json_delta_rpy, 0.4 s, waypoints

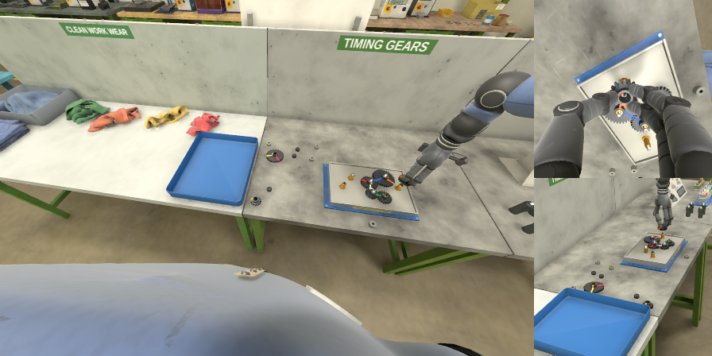R 738 -375 115, 1 1 -100, -94 33 0, 15, tips 0 -19 175, 15 18 177, -15 18 177. Base. Camera 124 17 706, 55 21 -81, 35 -93 -1

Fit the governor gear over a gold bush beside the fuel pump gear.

{"arm": {"position": {"x": -1.0, "y": -1.2, "z": -11.9}, "rotation": {"roll": -0.2, "pitch": 0.3, "yaw": 0.2}, "grip": 0.00, "thumb": {"thumb_x": 0.0, "thumb_y": 28.1, "thumb_z": -14.6}, "index": {"index_x": 0.0, "index_y": -22.8, "index_z": -10.1}, "middle": {"middle_x": 0.0, "middle_y": -23.4, "middle_z": -10.2}}, "base": {"forward": 0.0, "left": -0.1, "turn_left": -0.1}}
